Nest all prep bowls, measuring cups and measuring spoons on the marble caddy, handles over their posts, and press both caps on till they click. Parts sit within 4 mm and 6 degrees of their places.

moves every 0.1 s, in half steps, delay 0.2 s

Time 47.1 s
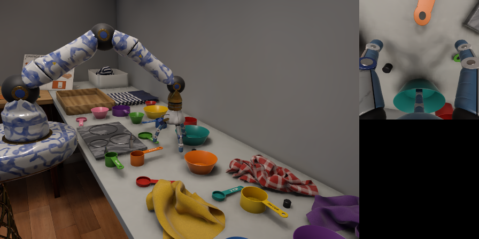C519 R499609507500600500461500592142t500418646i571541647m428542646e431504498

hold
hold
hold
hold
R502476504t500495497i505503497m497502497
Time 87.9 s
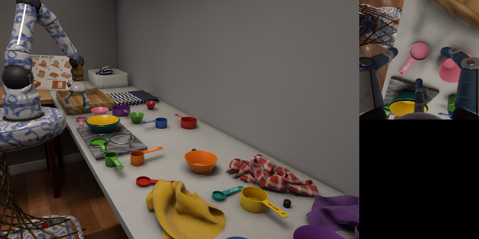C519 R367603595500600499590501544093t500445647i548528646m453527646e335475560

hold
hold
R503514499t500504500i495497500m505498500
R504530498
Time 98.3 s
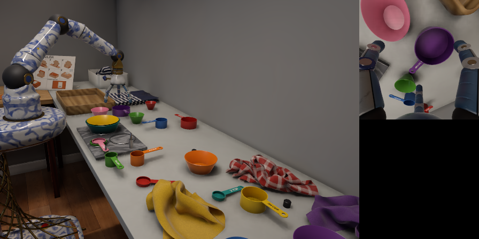C519 R416594623500600499577501564142t500421646i569540647m431540647e355494581

R501520517
R503512502
hold
R501500498
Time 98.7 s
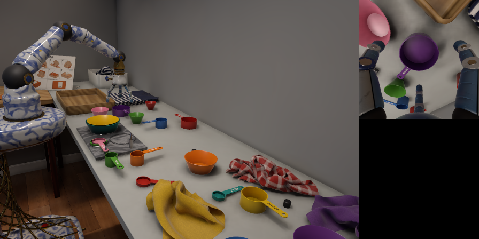C519 R416597631500600500577500563142t500421646i569540647m431540647e356502587

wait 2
R500500500
R503514499t500505500i496497500m504497500
R507540497
R507554497t500505500i496498500
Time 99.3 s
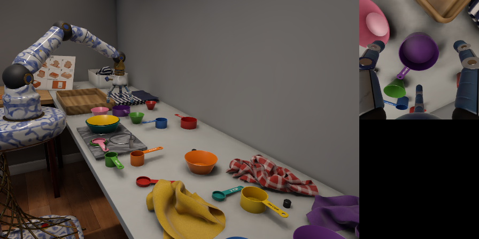C519 R416597631500600500577500563142t500421646i569540647m431540647e356502587

R504552498t500503500i496498500m503498500
R501538498500500500500t500502500i496498500m503498500
Rt500502500i496498500m503498500
Rt500503500i496498500m503498500
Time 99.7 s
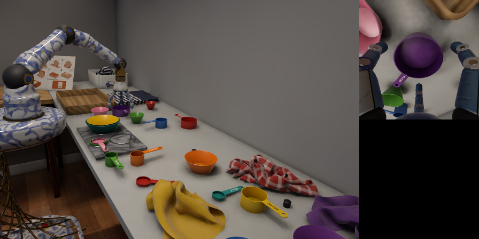C519 R417607631500600500577500563132t500426647i564537647m436537647e359507589

R498500499t500503500i497498500m503498500
Rt500503500i497498500m503498500
Rt500503500i496498500m503498500
Rt500503500i496498500m503498500
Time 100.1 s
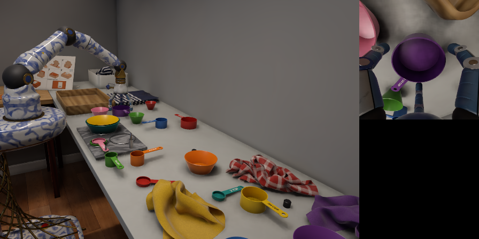C519 R417610631500600500577500563123t500430647i559534647m440534647e359508590

Rt500503500i496498500m503498500
Rt500503500i496498500m503498500
Rt500503500i496498500m503498500
Rt500503500i496498500m504498500
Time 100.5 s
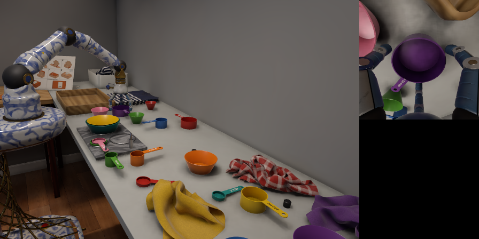C519 R417610631500600500577500563114t500434647i555532647m443532647e359507590

Rt500503500i496498500
Rt500504500i501500500m500501500
Rt500504500i501500500
Rt500502500i496498500m504498500
Rt500504500i490494500m510494500
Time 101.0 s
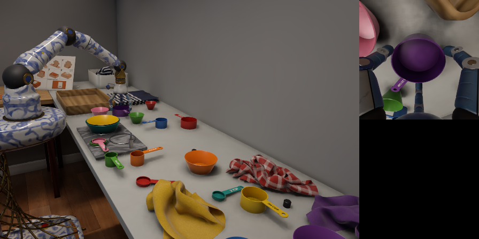C519 R417610631500600500577500563108t500437647i552530647m446531647e359507590

Rt500508501i485491500m514491500
Ri486493500
Rm513494501
hold
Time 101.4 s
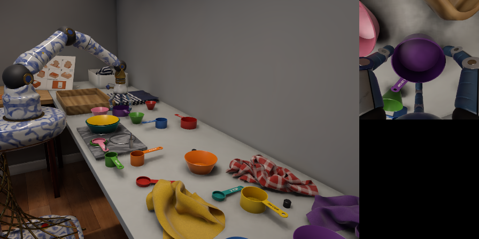C519 R417610631500600500577500563105t500439647i551529647m447530647e359507590

hold
R500476500t500508500
R501452498
R504428491
R505412477
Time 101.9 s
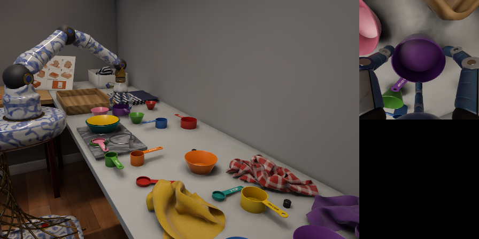C519 R417606631500600500577500563105t500439647i551529647m447530647e359506589

R513420444
R520438412e491446456
R526460392
R527478383
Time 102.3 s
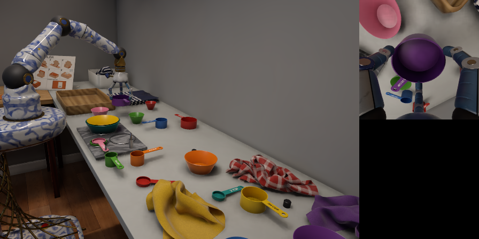C519 R419590621500600501577499563105t500439647i551529647m447530647e357496582

R529490380497500501500
R529496380
R527498379
R528498377e518480459
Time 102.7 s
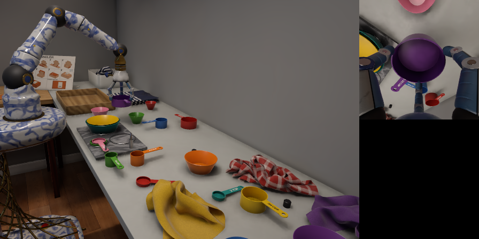C519 R425585596500600500577500564105t500439647i551529647m447530647e358486571

R528498377e520486463
R526500381e523488462
R526498381e527490463
R529498380e530494462
